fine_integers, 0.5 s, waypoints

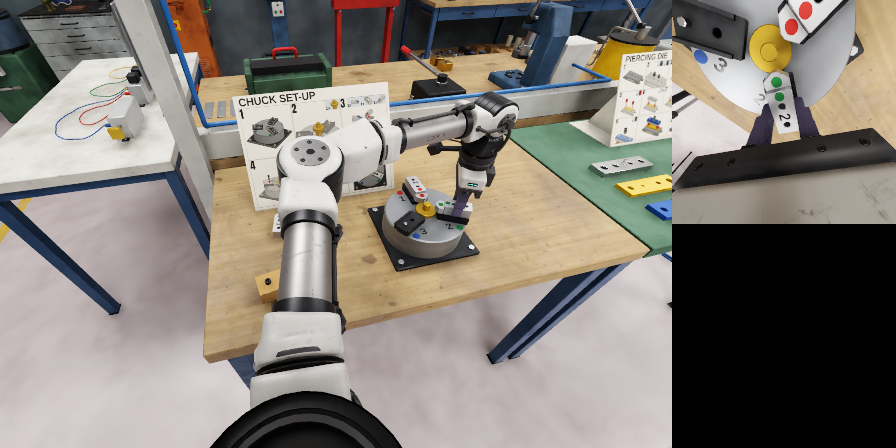R 677 -421 108, -1 -1 -100, 87 -50 0, 30. Base. Head -14 46. Camera 248 -19 577, 68 -17 -72, -24 -97 0
67734,-42053,10774,27121,15726,-153,2976,0,0,0,-2428,8018

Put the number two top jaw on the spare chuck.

67734,-42046,10347,27116,15728,-161,0,2,19,-2,-2430,8018
